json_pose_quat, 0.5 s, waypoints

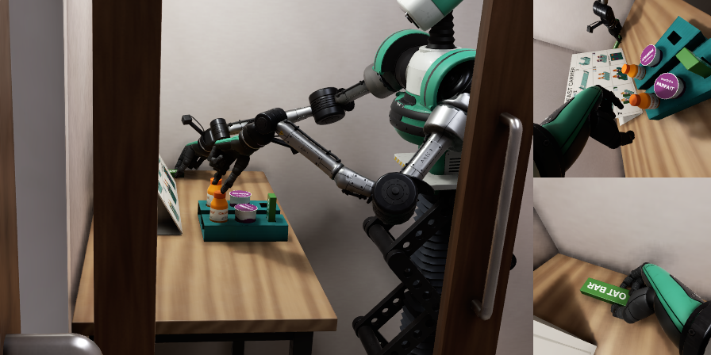R 649 -481 15, 52 3 -85, 6 -100 1, 21, tips 16 22 124, 15 72 125, 6 44 74, -10 40 66, -21 39 60. L 558 63 151, 46 11 -88, -24 97 0, 32, tips 15 -15 124, 15 -79 125, 7 -44 75, -10 -40 66, -21 -39 60. Base. Camera 702 1785 699, -14 -95 -29, -99 13 6
{"right": {"position": [0.649, -0.481, 0.015], "rotation": [0.005, -0.962, -0.029, -0.273], "gripper": 0.021, "thumb": [0.016, 0.022, 0.124], "index": [0.015, 0.072, 0.125], "middle": [0.006, 0.044, 0.074], "ring": [-0.010, 0.040, 0.066], "little": [-0.021, 0.039, 0.060]}, "left": {"position": [0.558, 0.063, 0.151], "rotation": [0.240, -0.117, 0.963, 0.027], "gripper": 0.032, "thumb": [0.015, -0.015, 0.124], "index": [0.015, -0.079, 0.125], "middle": [0.007, -0.044, 0.075], "ring": [-0.010, -0.040, 0.066], "little": [-0.021, -0.039, 0.060]}, "base": [0.000, 0.000, 0.000]}

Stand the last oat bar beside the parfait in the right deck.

{"right": {"position": [0.649, -0.481, 0.014], "gripper": 0.002, "thumb": [0.017, 0.040, 0.120], "index": [0.017, 0.054, 0.121], "middle": [0.006, 0.044, 0.072], "ring": [-0.010, 0.040, 0.064], "little": [-0.021, 0.039, 0.057]}, "left": {"position": [0.557, 0.063, 0.151], "rotation": [0.241, -0.117, 0.963, 0.025], "thumb": [0.015, -0.014, 0.124]}}
